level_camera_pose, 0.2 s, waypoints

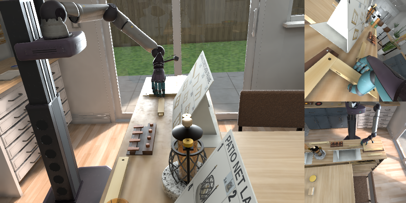R 20 535 1265, 3 100 -2, -8 -2 -100, 50, tips 14 14 124, 21 79 125, 4 79 125, -13 79 122, -28 80 110. Base. Camera 552, -3 42 91, 100 7 0
R505634566503600498492498400050t500500500i500500500m500500500r500500500l500500500 B500500500

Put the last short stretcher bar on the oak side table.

R505634566503600498492498400053t501498500i500502500m500502500r500502500l500503499
